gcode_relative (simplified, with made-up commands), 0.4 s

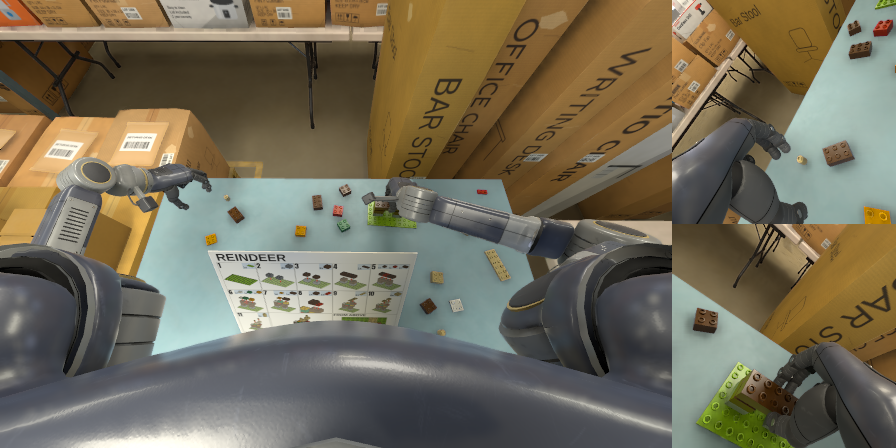R 456 -170 851, 1 -1 -100, 100 -8 1, 25, tips 15 25 124, 24 65 125, 6 65 125, -10 42 56, -22 42 51. L 443 400 913, 0 0 -100, -82 57 0, 60, tips 15 -9 124, 24 -84 126, 6 -84 125, -10 -40 66, -22 -39 59. Base. Head 0 66. Camera 93 1 1509, 41 0 -91, 0 -100 0

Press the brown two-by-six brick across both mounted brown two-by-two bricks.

T1 G91 G1 X-0.3 Y0.2 Z-4.2 A0.0 B0.0 C0.0 S10.6
